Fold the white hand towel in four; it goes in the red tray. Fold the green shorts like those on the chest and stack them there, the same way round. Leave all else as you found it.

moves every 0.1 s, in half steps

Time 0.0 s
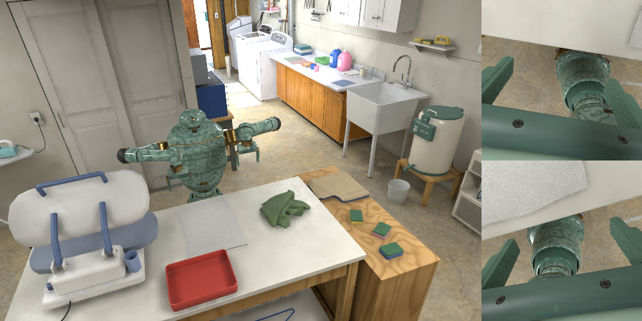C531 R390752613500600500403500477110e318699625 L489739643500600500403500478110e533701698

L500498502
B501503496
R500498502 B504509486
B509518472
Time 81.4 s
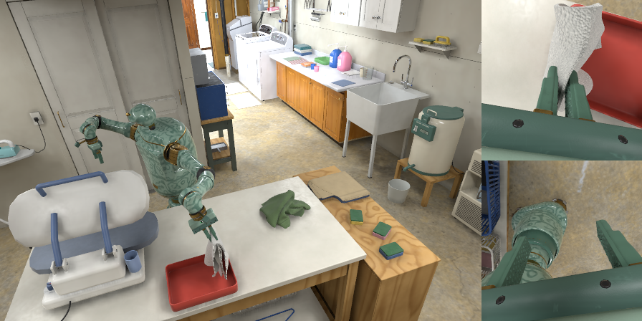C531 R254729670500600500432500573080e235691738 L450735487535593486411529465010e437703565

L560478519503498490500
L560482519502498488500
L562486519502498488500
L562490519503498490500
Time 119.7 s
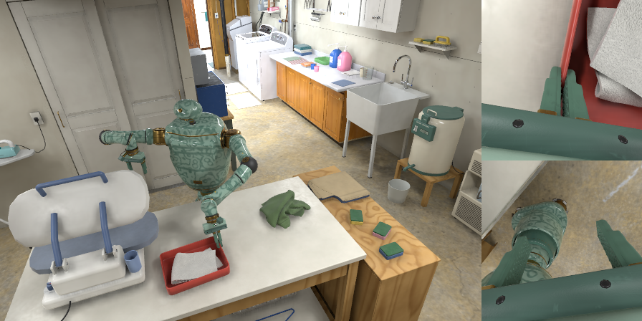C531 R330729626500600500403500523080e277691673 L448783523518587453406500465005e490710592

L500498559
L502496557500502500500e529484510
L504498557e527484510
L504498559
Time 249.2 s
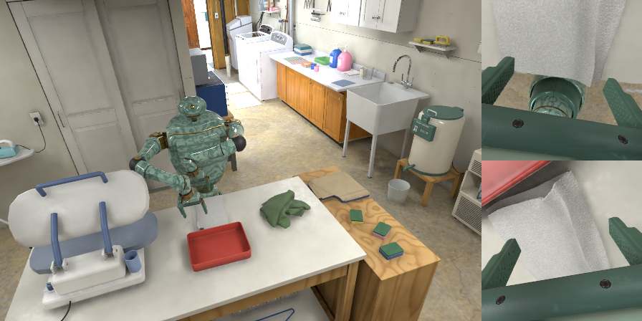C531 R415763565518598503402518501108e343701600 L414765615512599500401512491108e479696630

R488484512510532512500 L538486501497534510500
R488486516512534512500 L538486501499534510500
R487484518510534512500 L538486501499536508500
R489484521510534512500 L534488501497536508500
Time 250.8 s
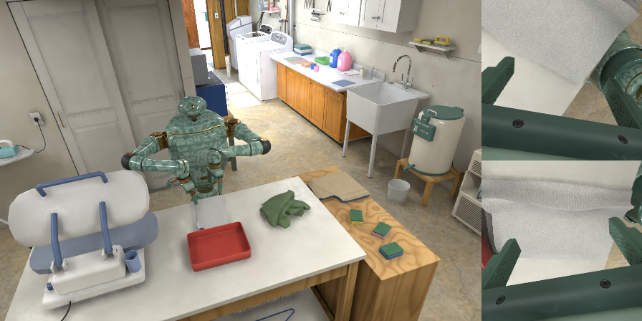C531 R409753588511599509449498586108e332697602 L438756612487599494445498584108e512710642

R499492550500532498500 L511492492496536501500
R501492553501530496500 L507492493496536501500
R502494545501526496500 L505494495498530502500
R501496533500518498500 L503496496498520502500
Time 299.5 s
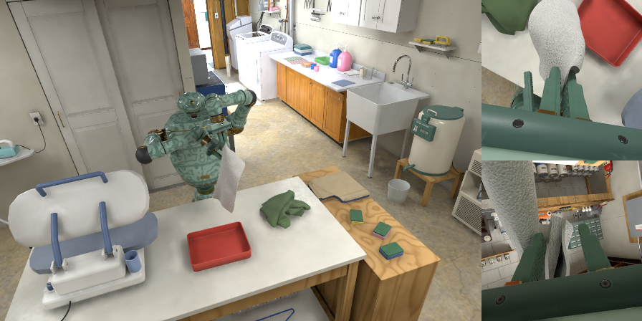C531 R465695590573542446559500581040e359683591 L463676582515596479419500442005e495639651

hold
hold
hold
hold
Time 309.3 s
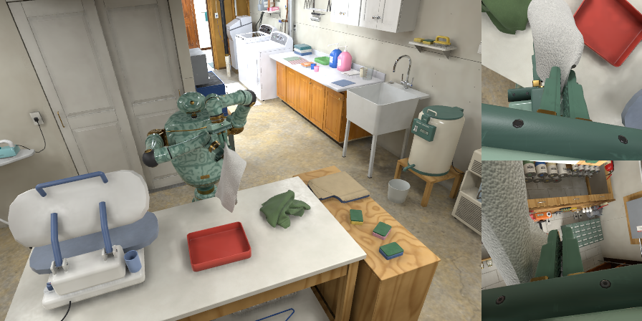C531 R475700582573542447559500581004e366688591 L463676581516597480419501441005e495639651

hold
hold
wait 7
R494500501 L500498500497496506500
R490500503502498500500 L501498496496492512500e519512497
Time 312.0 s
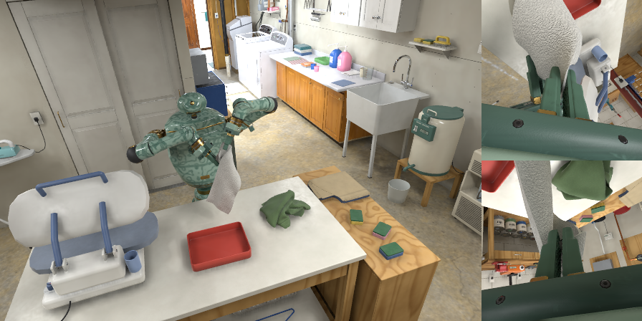C531 R451700586563576482528499596004e348680592 L462679582455581463478450416005e525655660

R468488512505478523500 L495508521504488529500
R468484512503478521500 L495506521504488531500
R472482510497478520500 L495506521504490531500
R475480508493480521500 L495506523506492531500
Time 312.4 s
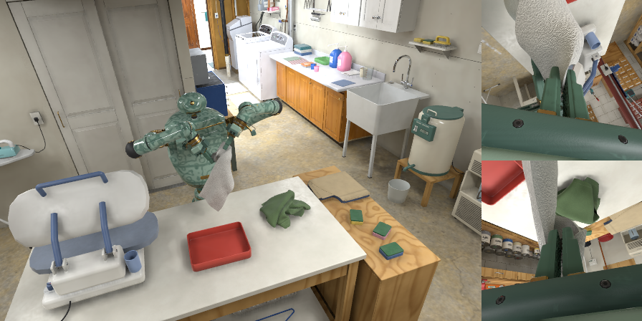C531 R445697588552585493512501599004e348674594 L461681586442571461496450414005e532661666

R477478509487482520500 L494506525506494531500
R479478509483482520500 L494504525504494529500
R481478507481482521500 L495504523504494527500
R483478506479484521500 L495502521505496523500
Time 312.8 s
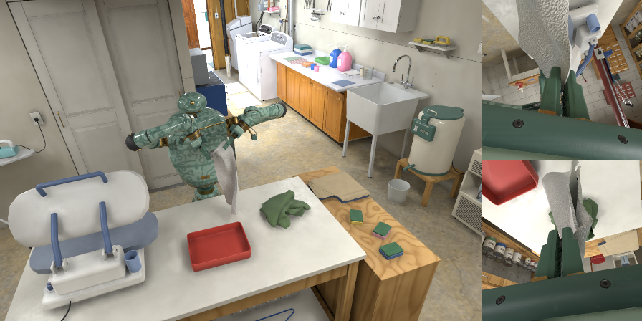C531 R441693590541591490500511599004e349665597 L460682590431560460509453412005e539669671

R485476504477486519500 L495504521505498521500
R485476504475486519500 L493504521505498521500
R487476504475486519500 L493502519505498521500
R492476503475488517500 L495502520503498519500
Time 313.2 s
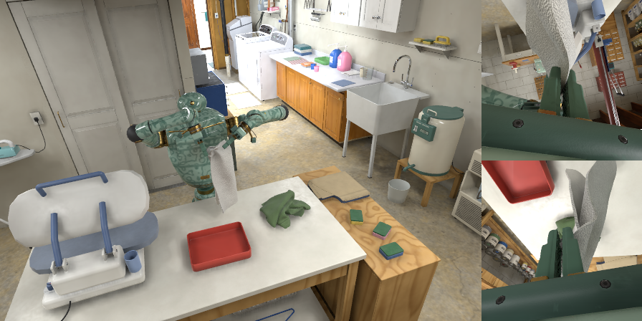C531 R437688591529593478487526595004e352656602 L459683595423550461518458411005e542674675

R493480503480490513500 L497502518504500515500
R495486503484492510500 L498500512503500510500
L497500506
R498496500
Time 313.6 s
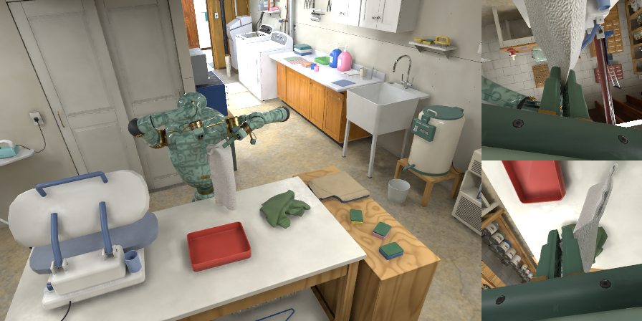C531 R436685591523592468478537590004e353651606 L459684598418543461522462410005e544677677

L500500502502500500500
hold
hold
hold
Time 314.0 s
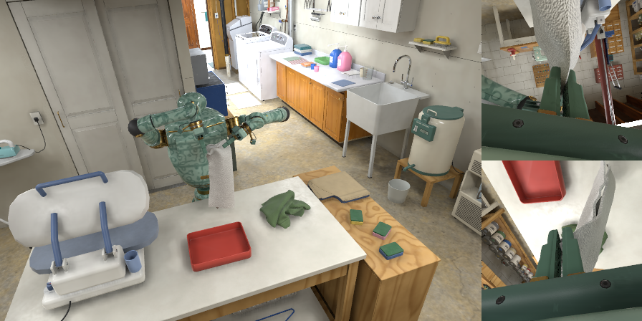C531 R436685591523592468478537590004e353651606 L459684598418543462522462410005e544677677

hold
hold
hold
hold
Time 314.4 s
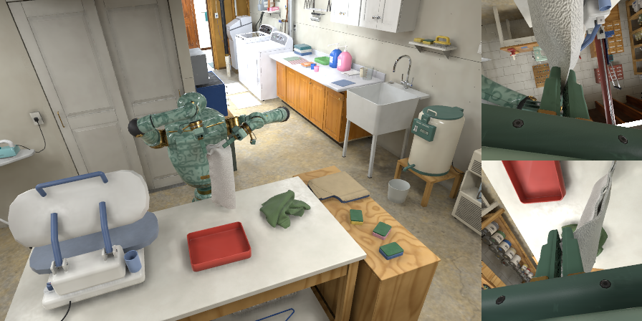C531 R436685591523592468478537590004e353651606 L459684598418543462522462410005e544677677

hold
hold
hold
hold
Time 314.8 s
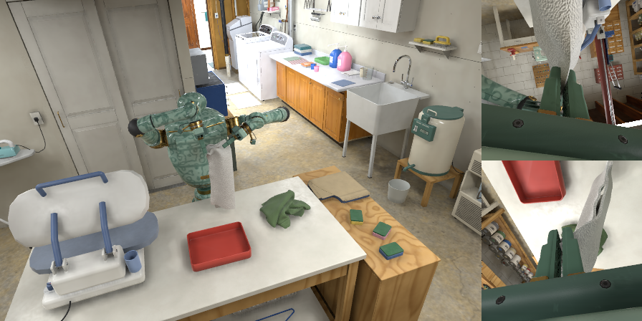C531 R436685591523592468478537590004e353651606 L459684598418543462522462410005e544677677

hold
hold
R500498502498498500500
hold
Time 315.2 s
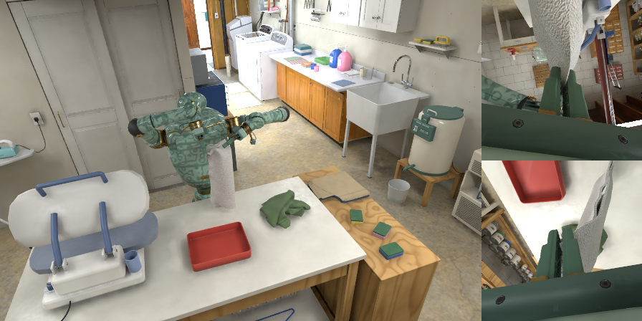C531 R436685591523592468478537590004e353651606 L459684598418543462522462410005e544677677

hold
hold
hold
hold
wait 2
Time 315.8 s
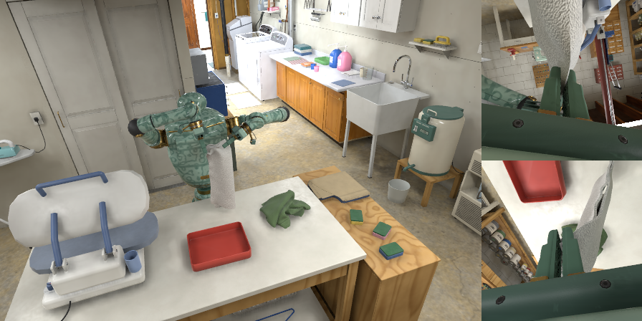C531 R436685591523592468477537590004e353651606 L459684598418543462522462410005e544677677

hold
hold
R496498499497502504500 L498498500e501508494
R492498499497504510500 L498498500500500502500e503518492
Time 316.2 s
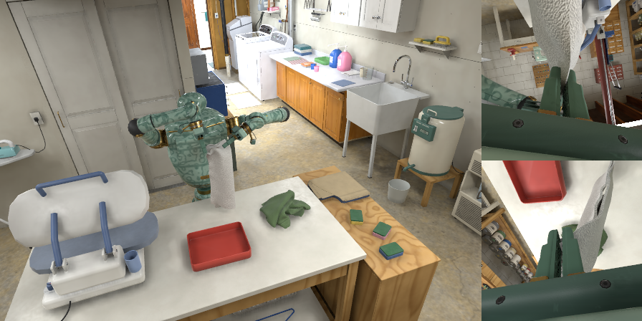C531 R436685591522592467477538590004e353650606 L458683598418543462522462410005e544678676

R490498499496506514500 L500500500499500504500
R488498500495506518500 L502500500499502506500
R486496500493506519500 L502498500499502506500
R484498498493508519500 L500498500499500506500e503516496
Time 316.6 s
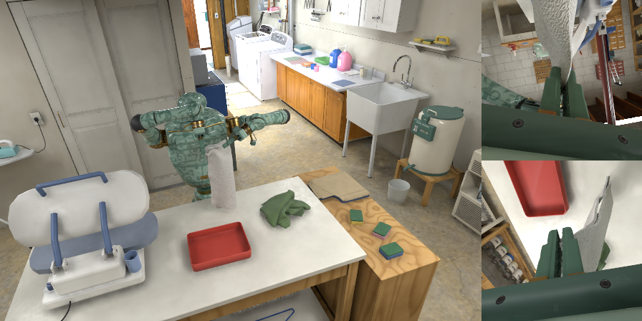C531 R434685591509593464477538590004e357646610 L459684597416540463522462410005e544681676

R486498498494508515500 L500498500499500504500e503520494
R490498501496504512500
R494498499497502508500 L500500502500500502500
hold
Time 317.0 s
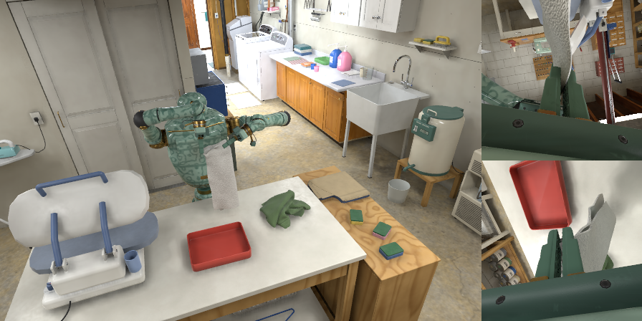C531 R432685591500592461477538590004e360643613 L459683597415538463523463410005e545683675

L500500502500500500500
hold
hold
hold
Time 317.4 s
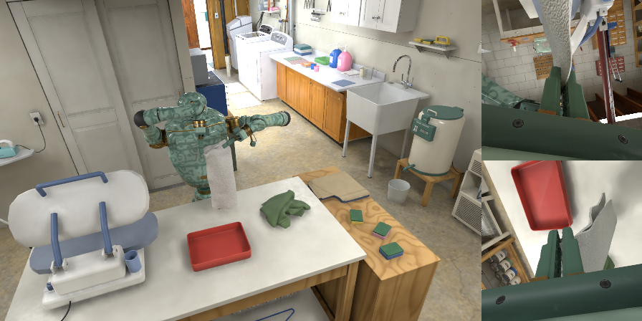C531 R432684590499592461477538590004e361643613 L458684597415538463523462410005e545684675

hold
hold
hold
hold
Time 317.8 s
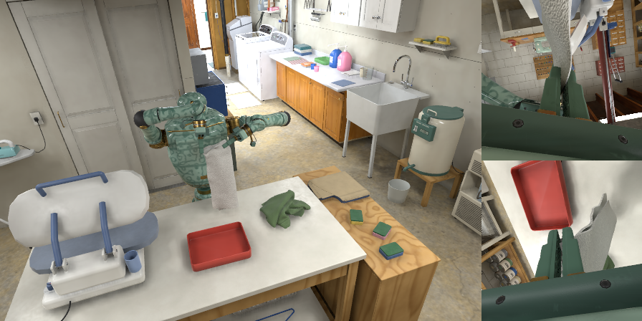C531 R432684590499592461477538590004e361643613 L458684597415538463523462410005e545684675

hold
hold
hold
hold
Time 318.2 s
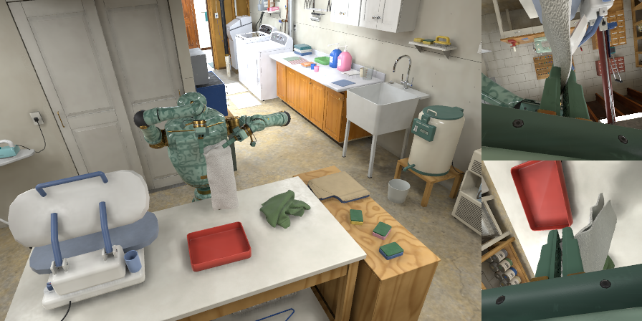C531 R432685590499592461477538590004e361643613 L458684597415538463523462410005e545684675

hold
hold
hold
hold
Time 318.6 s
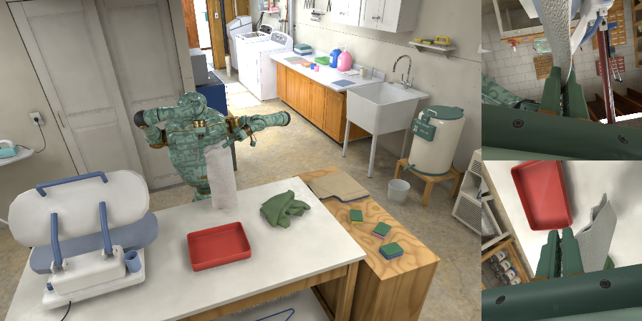C531 R432684590499592461477538590004e361643613 L458684597415538463523462410005e545684675

hold
hold
B493500500
B480500500
L499496508 B465500500
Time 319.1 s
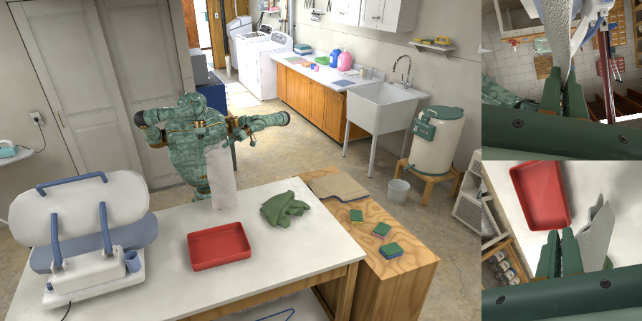C531 R431685592499592461477537590004e360643616 L458684599415538463523463410005e544684679

B453500500
B446500500
B446500500
B451500500
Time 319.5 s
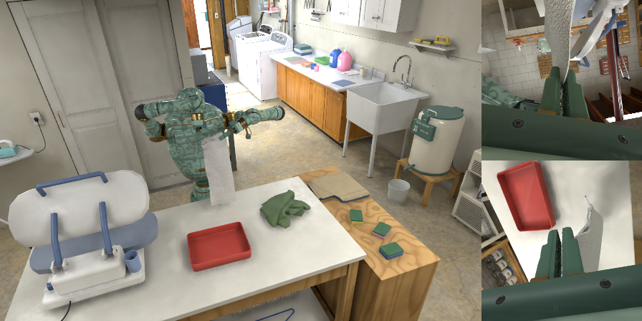C531 R426684615499592460477538589004e354643637 L452683622415538463523462410005e539683699

B460500500
B476500500
hold
hold
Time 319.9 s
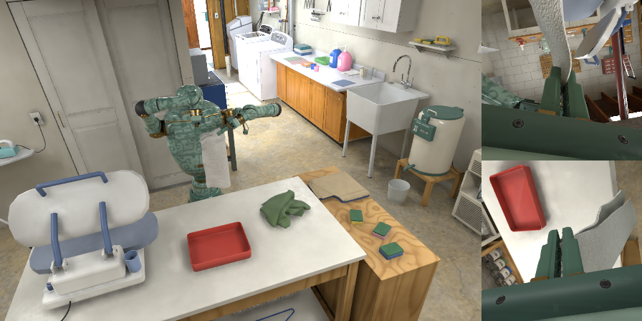C531 R423684627499592460477539589004e352643648 L449683634415537462523462410005e536683710

hold
hold
hold
hold
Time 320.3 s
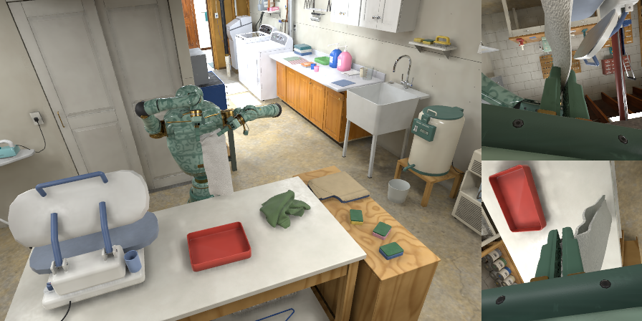C531 R423684626499592460477538590004e352643648 L450683633415538463523462410005e536683710

hold
hold
hold
hold
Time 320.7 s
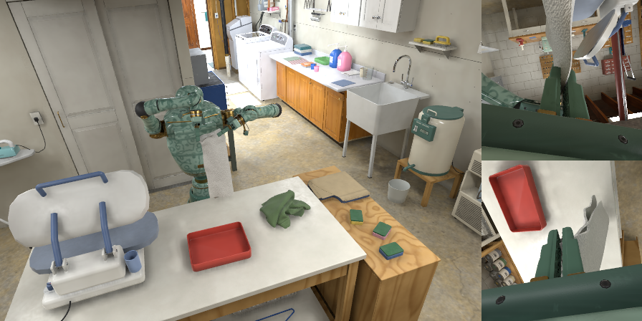C531 R423685625499592461477538590004e352643648 L450684632415538463523462410005e536684710

hold
hold
hold
hold
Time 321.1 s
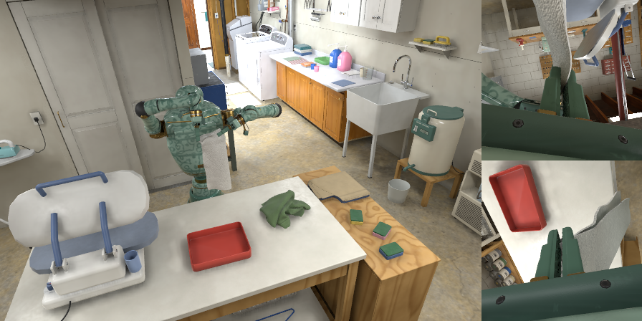C531 R423685625499592461477538590004e352643648 L450684632415538463523462410005e536683710

hold
hold
R496500512502500500500 L496500512502500500500
R493500523504500499500 L495500523504500501500
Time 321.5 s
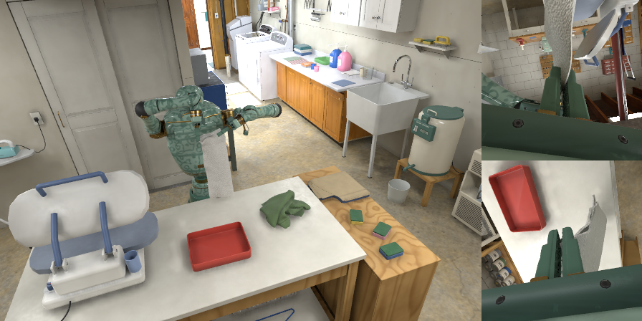C531 R423685626499592461477537590004e352643648 L449684633415538463523463410005e536684711

R491502535506498499500 L491502537506500501500
R488504545508498499500 L490506545508500503500
R487510549510500499500 L489512549510500503500
R488514545512500500500 L490516545512500502500
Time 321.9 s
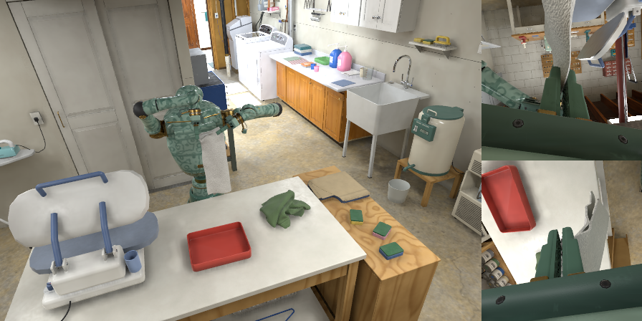C531 R421686635500594466477533592004e349643648 L447685642414538465523468408005e538684716

R491526535514498500500 L491528533512500502500
R493538523512498500500 L495540521512500502500
R496546512510500501500 L498548512510500501500
R499548506508500501500 L499548506508500501500
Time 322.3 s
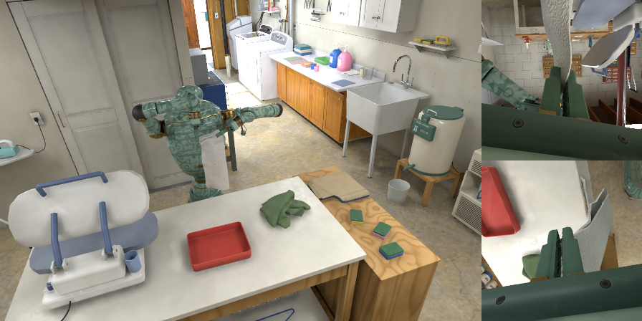C531 R419693640500596474476526594004e348647644 L446692647414539468524475406005e539687719

R499550506506500501500 L499548504506500501500
R497548504506500501500 L499548504506500501500
R497548504506500501500 L499550504506500501500
R497548504506500501500 L500548502504500501500
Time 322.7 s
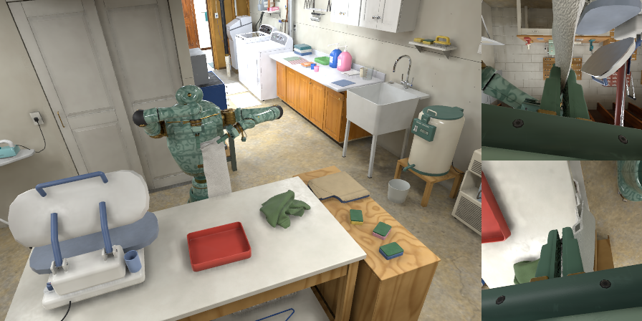C531 R419703640499597477476522595004e349653639 L446702647413539469524478405005e539691720

R499548504506500503500 L500548502504500501500
R500546502506500503500 L500548500506500501500
R500546498506500501500 L503548496508500501500
R501544490508500501500 L504542488508500501500e498506488
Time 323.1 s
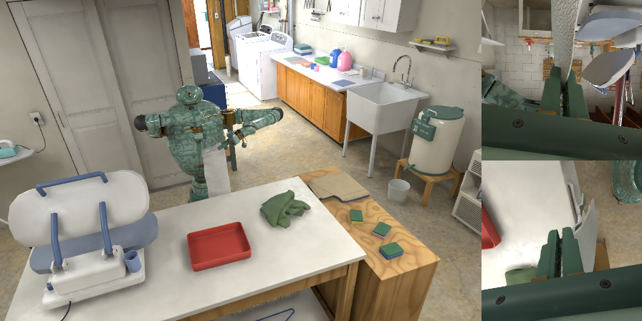C531 R419715640497598481476518595004e350658636 L446714647413540471524482405005e539695720

R503538478508500501500 L505536477508500501500
R506532469508500501500 L509530467508500501500
R509526463508500501500 L509526463508498501500
R510524461506500501500 L512524461506498501500
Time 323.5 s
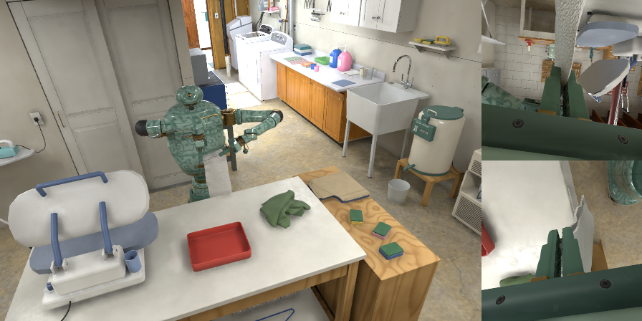C531 R421722634496599487476512596004e351664633 L447721641412540473524488404005e538696714

R510520461504500501500 L512520459504500501500
R508520461 L510518459504500501500e492520471
R510520459502498500500 L510520459e490526470
R510520459 L510520459e490530472
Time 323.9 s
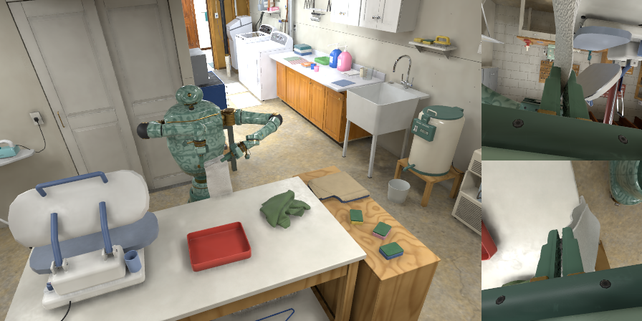C531 R423727625496599489476510597004e353667631 L450726632412540474524491403005e536700708

R510522459500500500500 L512520457e488528470
R510520457 L512520457e488528472
R510518457 L510518457498500500500e486528472
R510518457498500500500 L510516457e484530471
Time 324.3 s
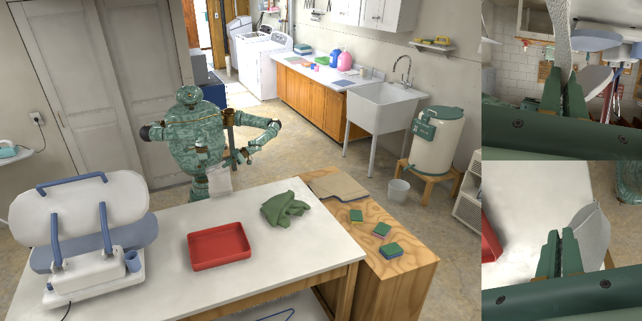C531 R425731616496599489476509597004e356671630 L452730623412540474524490403005e534707701

R510516457496500499500 L512516455498498500500e482530471
R510516457 L512516455496498499500e480530471
R510514457496500499500 L510514455e478528469
R510514455 L510512455496500497500e476526468
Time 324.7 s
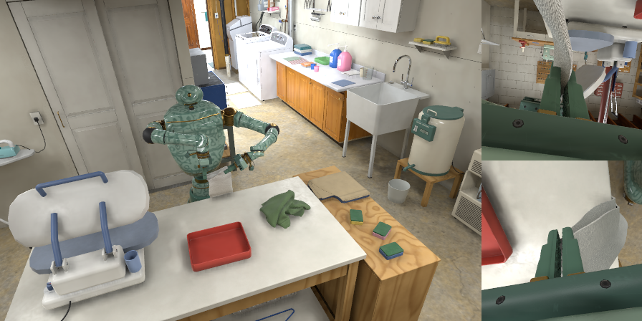C531 R428735606496599487476512596004e360674630 L455734613412540473524488404005e529713695

R510512455496500497500 L510510455e476520468
R510510455496500497500 L513510453496498497500e476518468
R511508453494500499500 L513508453494498499500e474522468
R513508453492500499500 L513508453492498499500e470522467
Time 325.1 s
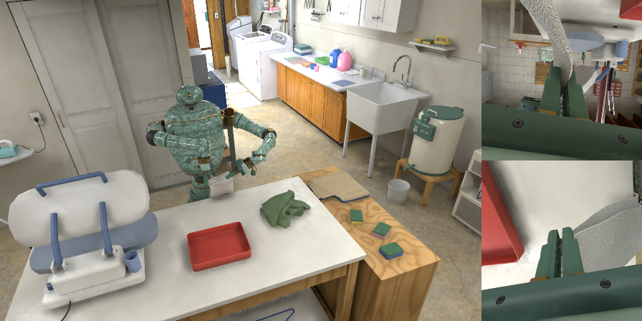C531 R430737596497599484476514596004e365678630 L457736603413540472524485404005e524718688

R513508453490500497500 L513506453490500497500e466520467
R511506453488500496500 L511506453490500497500
R511506451488500496500 L511504451488498496500
R511504453488500496500 L511502453486498496500
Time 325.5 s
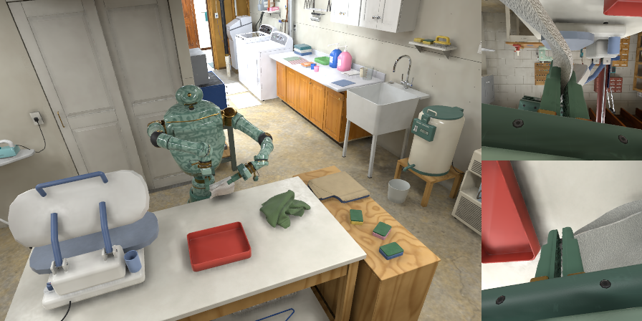C531 R433739586498597478476521595004e369681631 L460738593413539470524479405005e517721681

R510502461488500496500 L510500461488498496500e471508474
R508500473490500499500 L508500473492498497500e477510480
R504498486492500499500 L504500486
L501498496496500499500
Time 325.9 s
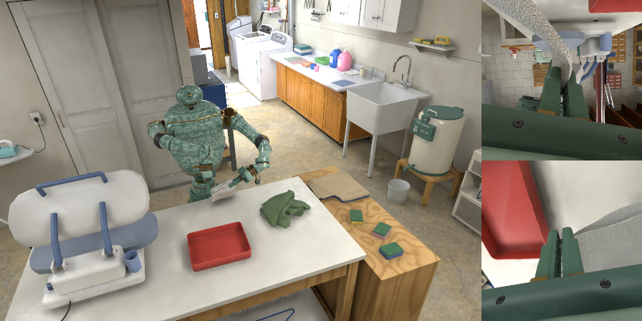C531 R434740579500596472477527593004e372683631 L461739586414539467524473407005e512722677

hold
hold
hold
hold
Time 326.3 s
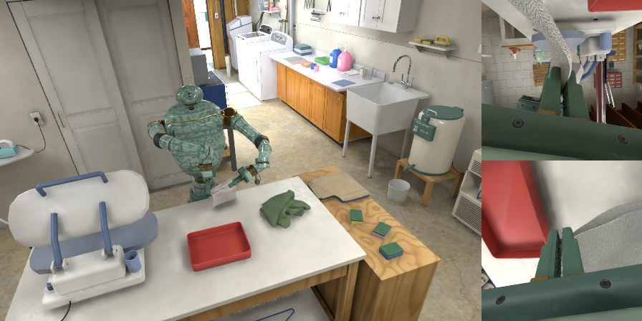C531 R435739579500596471477528593004e372683631 L461738586414539467523472407005e512722677

hold
hold
hold
hold
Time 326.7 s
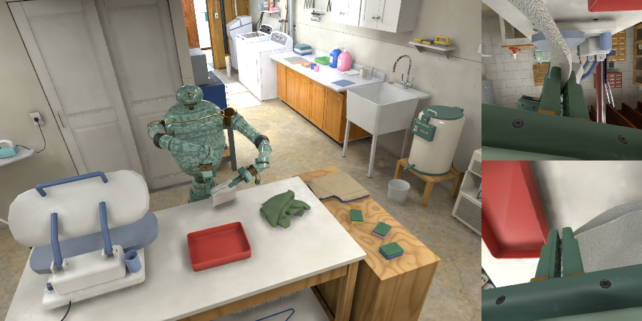C531 R434739579500596471477528593004e372683631 L461738586414539467524472407005e512722677

hold
hold
hold
hold
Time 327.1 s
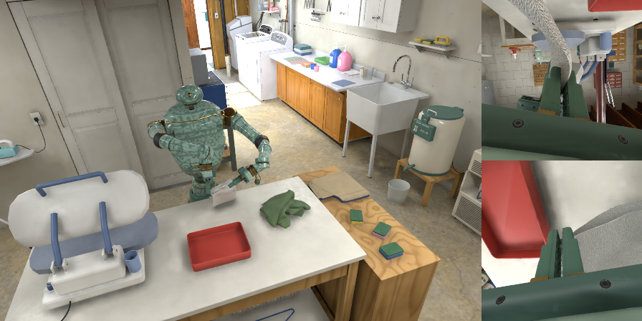C531 R434739579500596471477528593004e372683631 L461738586414539467524472407005e512722677

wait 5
R501496494498500500500 L503496496498500498500
R502494488496500499500 L503494490494500497500
R504492484492500497500 L504492484492500497500
R505490479490500497500 L505490479490500499500
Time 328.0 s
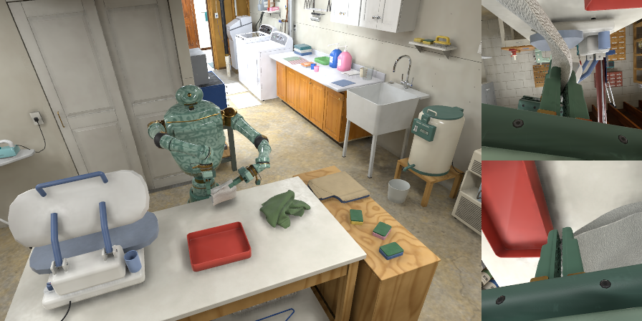C531 R435739577501595469477530593004e373683631 L462738584414539466523470408005e511721675

R505488477490500499500 L505488477490500499500
R506488475490500499500 L505486477490498497500
R506488475488500496500 L508486475490498497500
R505488477490500497500 L505488477490500497500
